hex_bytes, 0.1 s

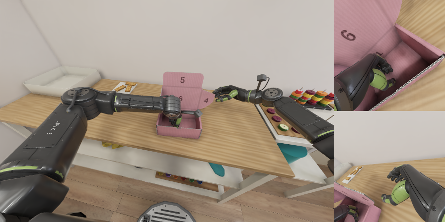R 273 357 503, -87 48 9, 10 0 99, 53, tips 15 13 124, 21 81 125, 4 81 126, -13 81 122, -28 83 109. L 54 477 389, -2 99 -12, -24 -13 -96, 21, tips 15 -28 124, 21 -61 125, 4 -65 125, -13 -67 122, -27 -69 109. Base. Head 8 43. Camera 496, 0 68 73, 100 0 0

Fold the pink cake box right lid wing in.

80280A7FD80080080073E8008008008008008008008008008008008008008008008008008008008008009A98008008008017EE7FF800800800800800800800800800800800800800800
